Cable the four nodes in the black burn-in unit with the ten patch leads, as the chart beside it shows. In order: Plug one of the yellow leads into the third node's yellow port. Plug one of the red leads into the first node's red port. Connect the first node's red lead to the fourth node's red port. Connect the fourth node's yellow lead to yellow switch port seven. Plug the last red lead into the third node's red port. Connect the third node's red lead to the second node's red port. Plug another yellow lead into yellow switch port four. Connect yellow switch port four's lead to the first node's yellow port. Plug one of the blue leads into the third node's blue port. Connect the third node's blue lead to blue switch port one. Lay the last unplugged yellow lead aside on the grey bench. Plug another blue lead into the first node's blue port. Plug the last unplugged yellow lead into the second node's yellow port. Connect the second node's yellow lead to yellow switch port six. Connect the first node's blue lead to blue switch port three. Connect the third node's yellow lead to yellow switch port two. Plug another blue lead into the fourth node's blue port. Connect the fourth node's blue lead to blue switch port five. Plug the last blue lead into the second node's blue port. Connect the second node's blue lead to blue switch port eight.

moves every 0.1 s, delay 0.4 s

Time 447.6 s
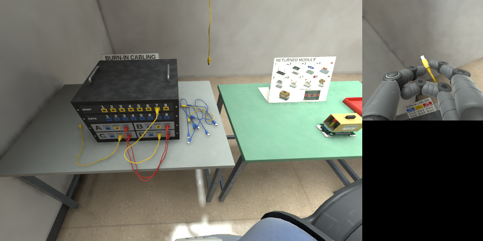C546 R521456449489517598585553500000t500498670i515523678m485476620e627460320 E486546

hold
hold
hold
hold
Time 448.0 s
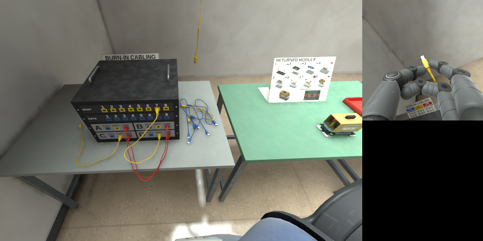C546 R521456449489517598585553500000t500498670i515523678m485476620e627460320 E486546

hold
hold
hold
hold
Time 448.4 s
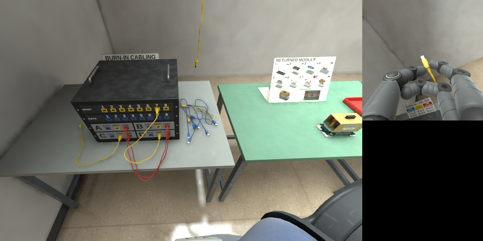C546 R521456449489517598585553500000t500498670i515523678m485476620e627460320 E486546

hold
hold
hold
hold
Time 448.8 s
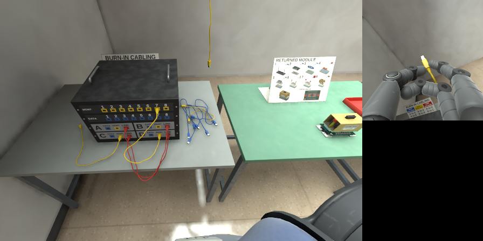C546 R521456449489517598585553500000t500498670i515523678m485476620e627460320 E486546

hold
hold
hold
hold
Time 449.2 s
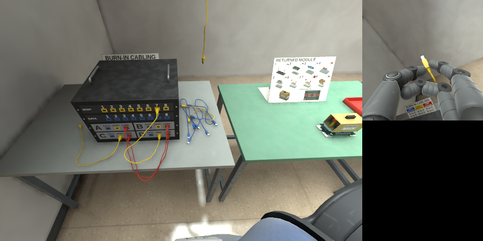C546 R521456449489517598585553500000t500498670i515523678m485476620e627460320 E486546

hold
hold
hold
hold
